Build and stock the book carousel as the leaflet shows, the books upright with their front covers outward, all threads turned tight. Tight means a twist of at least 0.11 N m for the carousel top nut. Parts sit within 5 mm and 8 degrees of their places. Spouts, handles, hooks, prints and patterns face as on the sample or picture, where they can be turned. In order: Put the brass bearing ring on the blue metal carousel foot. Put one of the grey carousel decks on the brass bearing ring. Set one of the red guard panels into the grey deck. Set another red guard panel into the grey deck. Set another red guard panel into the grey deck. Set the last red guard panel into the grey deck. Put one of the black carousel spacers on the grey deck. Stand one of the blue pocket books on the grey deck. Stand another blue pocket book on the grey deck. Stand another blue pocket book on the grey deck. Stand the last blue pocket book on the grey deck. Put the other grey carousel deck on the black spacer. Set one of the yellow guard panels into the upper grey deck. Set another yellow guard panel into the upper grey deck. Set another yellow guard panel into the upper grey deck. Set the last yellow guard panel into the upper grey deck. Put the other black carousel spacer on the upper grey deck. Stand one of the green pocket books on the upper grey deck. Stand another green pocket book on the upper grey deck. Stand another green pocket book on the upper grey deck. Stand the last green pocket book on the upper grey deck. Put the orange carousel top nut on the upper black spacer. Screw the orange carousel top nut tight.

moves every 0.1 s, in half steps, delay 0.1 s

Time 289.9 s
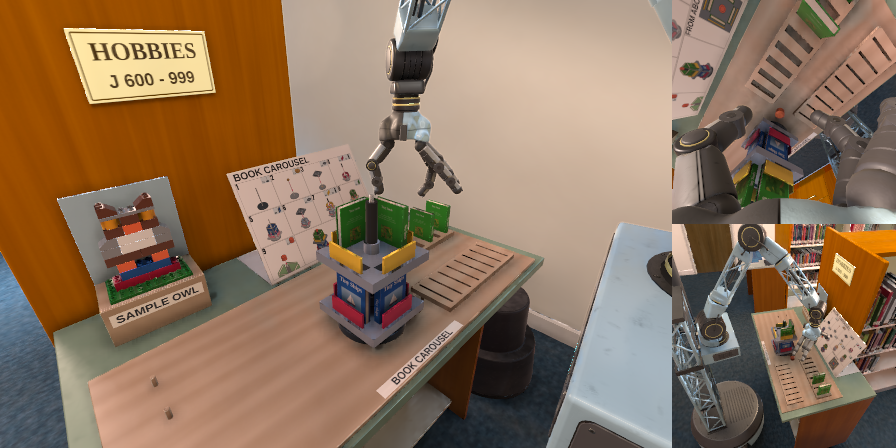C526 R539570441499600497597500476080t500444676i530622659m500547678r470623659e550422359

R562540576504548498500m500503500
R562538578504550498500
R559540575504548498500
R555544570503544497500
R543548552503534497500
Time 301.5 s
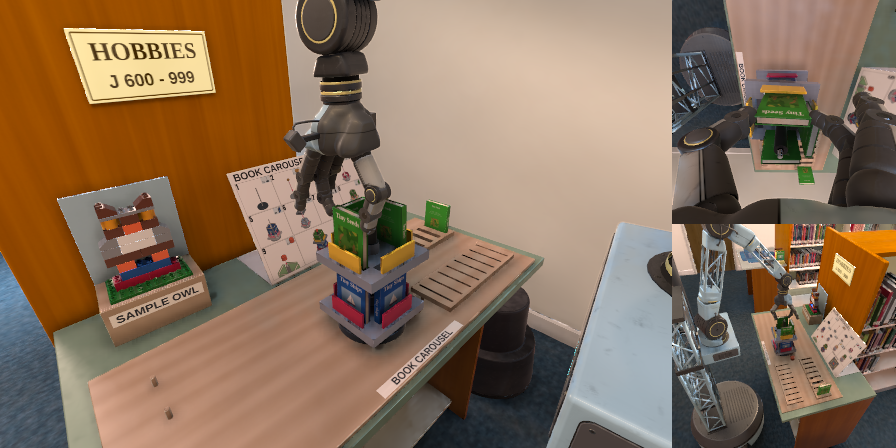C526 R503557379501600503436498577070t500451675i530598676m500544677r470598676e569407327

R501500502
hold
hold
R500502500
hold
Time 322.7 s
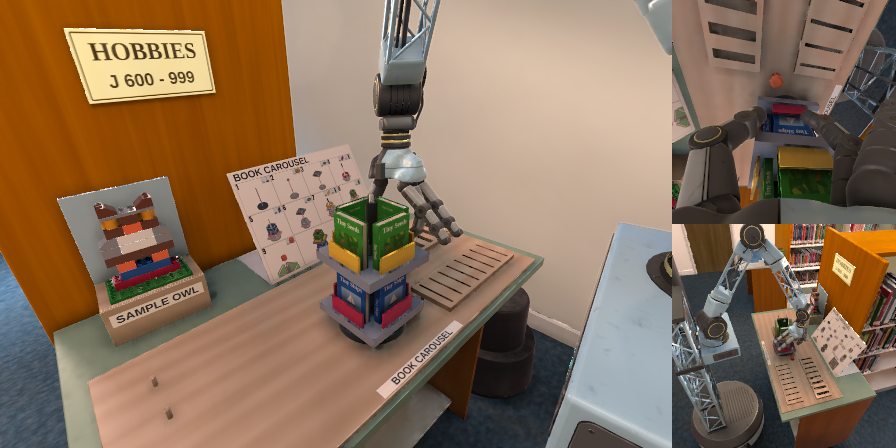C526 R531585413500599485575490435046t500464676i530623658m500534678r470625657e538426352

R527570524493494505500
R505572502500500500500
R475566480508504494500
R468554474510506494500
R482542483
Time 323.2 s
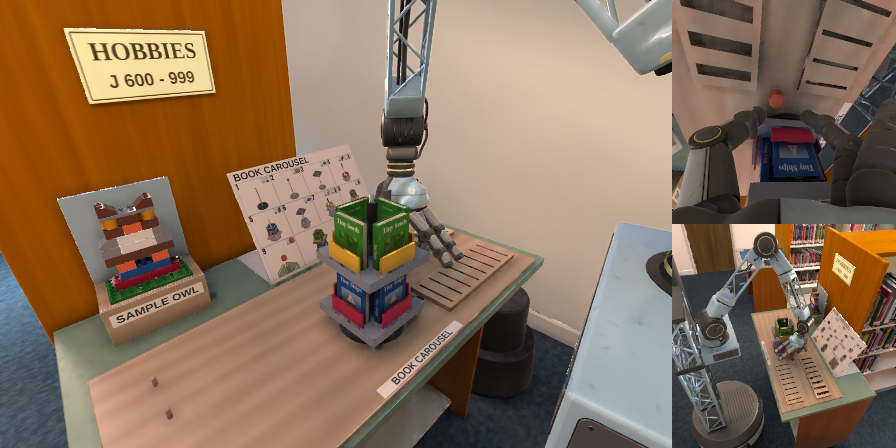C526 R533602415499598483576489436046t500464676i530623658m500534678r470625657e532436364

R497526497
hold
hold
hold
R502512504
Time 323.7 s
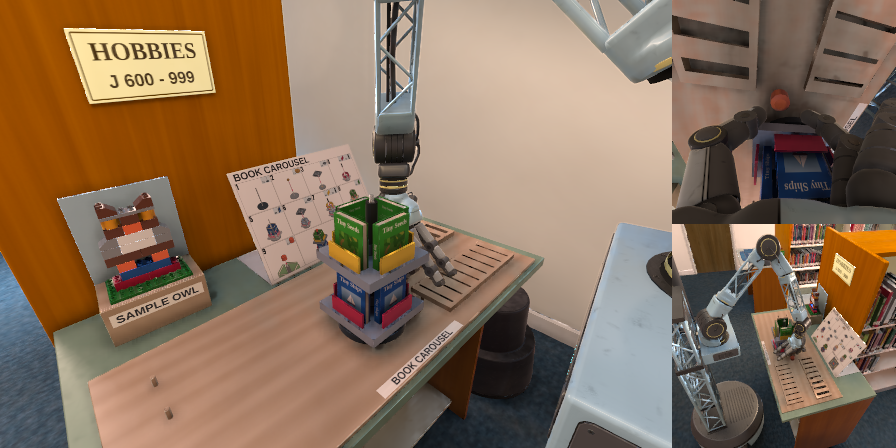C526 R530608413501599485575490434046t500464676i530623658m500534678r470625657e528439365

R499524503502500499500
R499530503
R498528501t500502500m500499500
R500526500t500505500m500495500
R500526500t500508500m500492500
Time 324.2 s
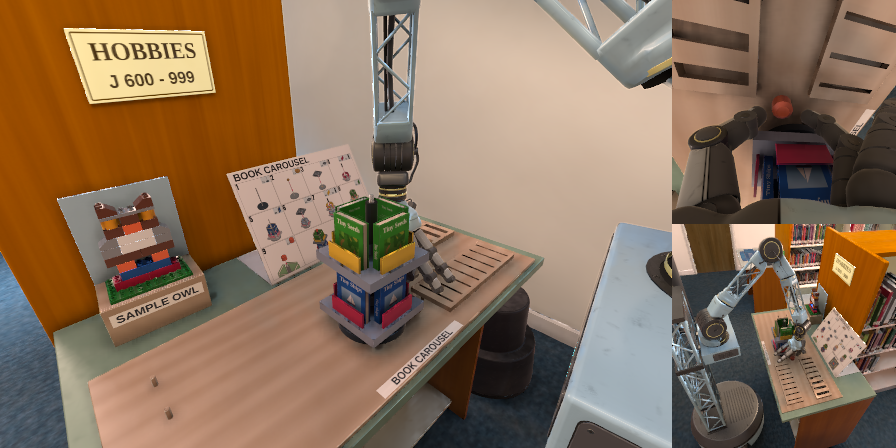C526 R530613413501599486575490434046t500464676i530623658m500534678r470625657e526442368

R500516500t500511500m500489500
Rt500502500m500498500
Rt500508498i500499501m500489497r500496504
Rt500514495i500496504m500479492r500494505
Rt500519493i500492507m500472489r500493506
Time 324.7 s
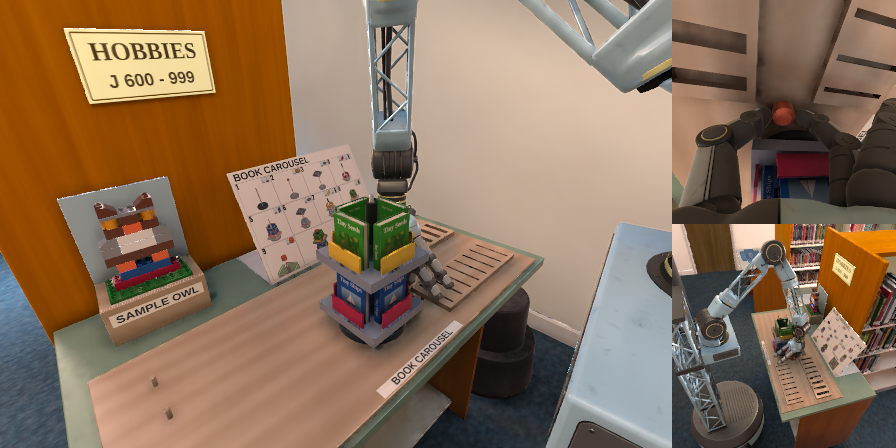C526 R530617413501599486575490434030t500472676i530623659m500525678r470624657e525445371

Ri500491507r500492506
R500498500t500519493i500492506r500492506
R500488500i500492506r500492506
R500474500i500492505r500492505
R503456501500496500500r500492505
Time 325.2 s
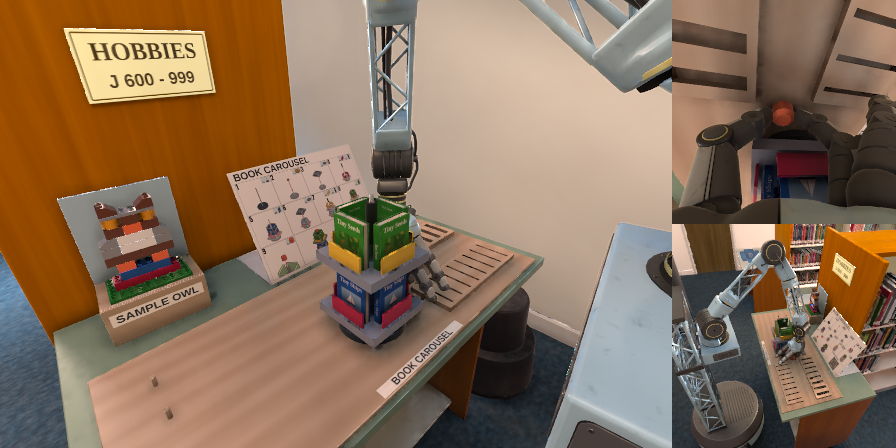C526 R530616414501599486575490434025t500474675i530612667m500523677r470613666e525444370

R509444505500488500500i500497502r500492505
R519438516498466501500i500495503r500492505
R529438523496442502500r500492504
R536446529496426502500i500497501
R535456527497420499500i500498501r500496502
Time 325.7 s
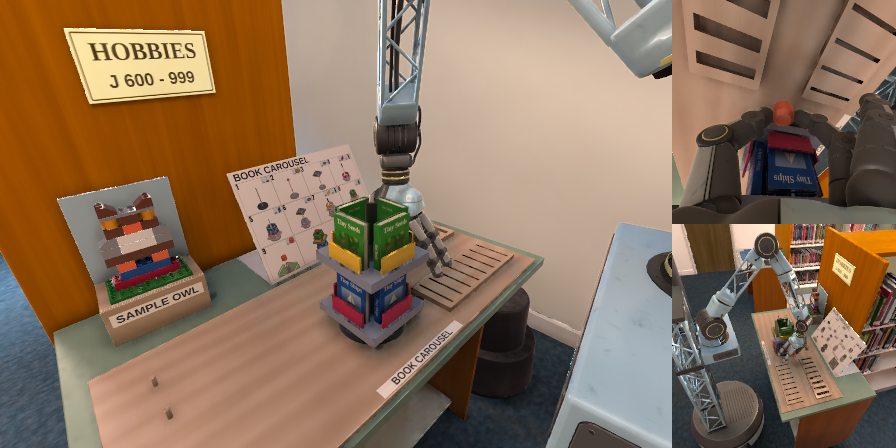C526 R534602416503599486588490453025t500474675i530603673m500523677r470601674e532435364

R529462523497420499500i500498501r500496502
R523462519497420499500i500496502
R519462514500420500500
R514460507500420500500
R507460501499420498500
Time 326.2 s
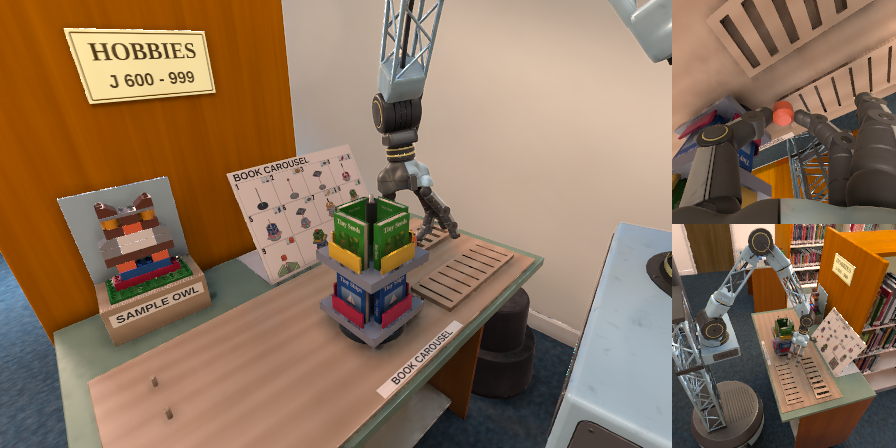C526 R541592422513599490597490523025t500474675i530599675m500523677r470595676e541428362

R502458499499422498500i500498501
R496456495500422500500
R494456490500420500500
R490456487500420500500
R486456486500422500500
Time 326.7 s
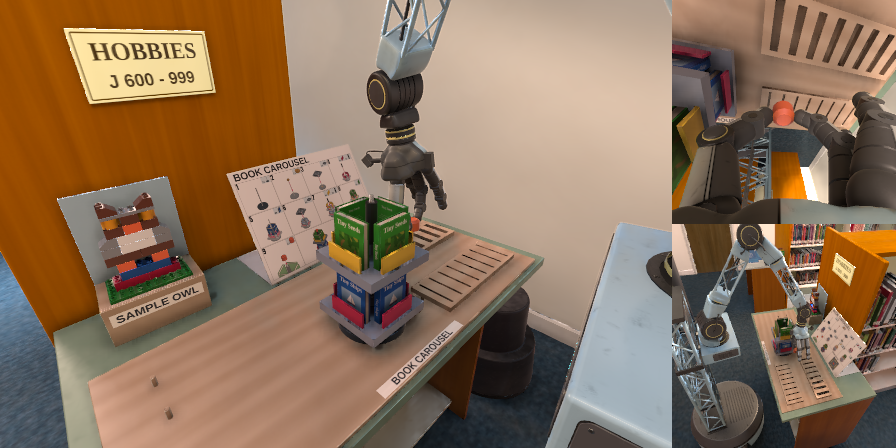C526 R541581421517599501557489581025t500474675i530597676m500523677r470595677e551420354

R485456485500422500500
R485456485500422500500
R484458483498420501500
R484460483498420501500
R484462483498420501500
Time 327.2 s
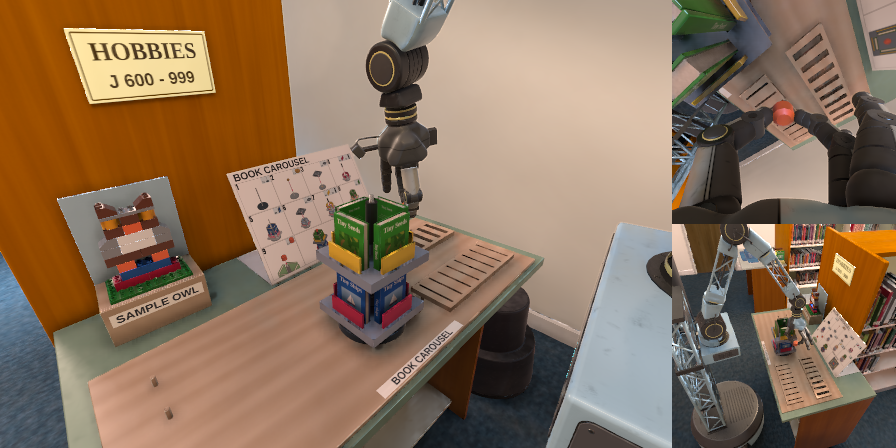C526 R537569417512599512490489599025t500474675i530597676m500523677r470595677e564412344

R484464483498422501500
R484464483498422501500
R484466483498424501500
R486470482498426501500
R484472483498430501500
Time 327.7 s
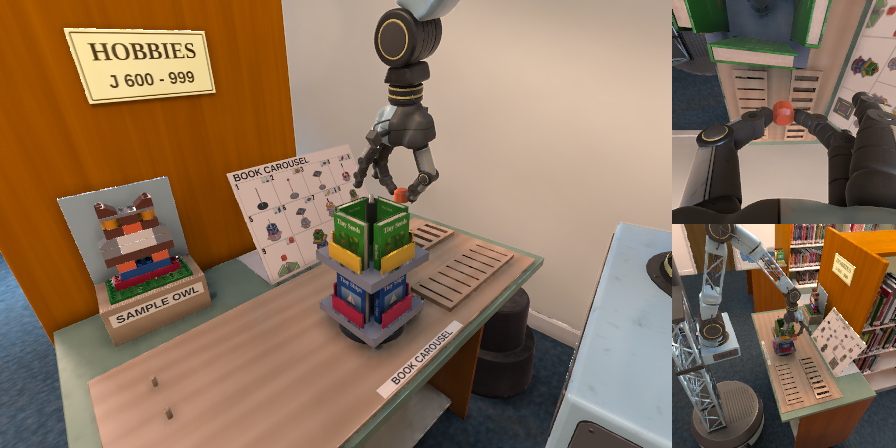C526 R532560413502599516428490568025t500474675i530597676m500523677r470595677e577407337

R484474483498430501500
R484474483498430501500
R486474482498430501500
R483476481498430501500
R483478481498430501500
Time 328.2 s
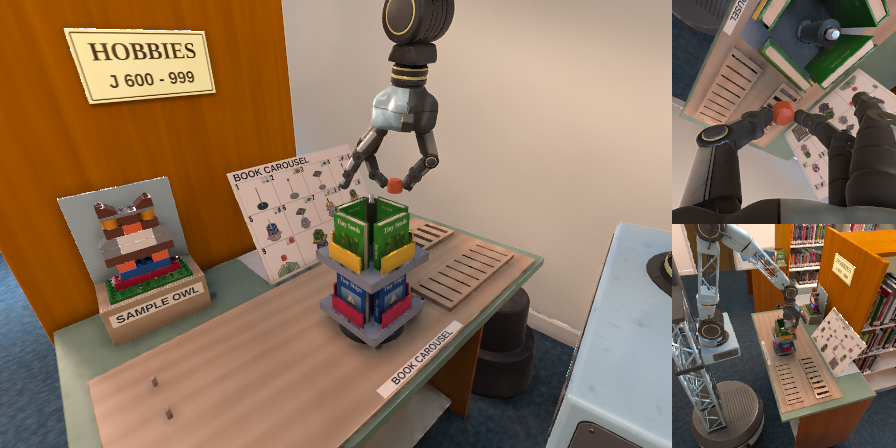C526 R528553408492599514401490512025t500474675i530597676m500523677r470595677e585405331

R483478479498430501500
R482480477498428501500
R481480475497424499500
R481480475497422499500
R479478474497420499500
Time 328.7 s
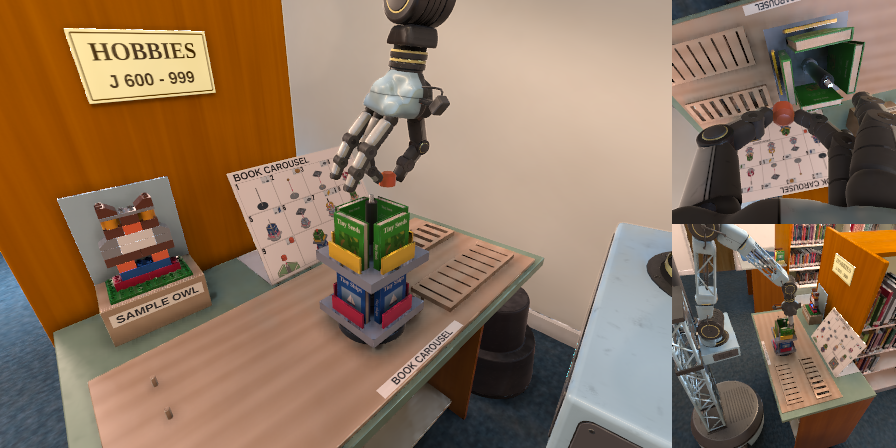C526 R523547402486599505414490451025t500474675i530597676m500523677r470595677e588404328

R480478472498420501500
R478480472498418501500
R480482472499420498500
R480482473499420498500
R480484472497420499500
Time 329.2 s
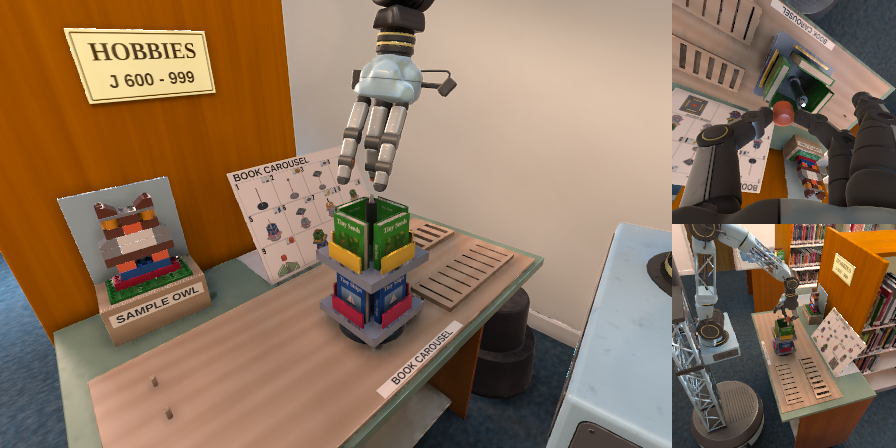C526 R518542395487599495468491406025t500474675i530597676m500523677r470595677e587404328

R480488472498420501500
R478492472500420500500
R481504475499432498500
R485516480499450498500
R492516490498472501500
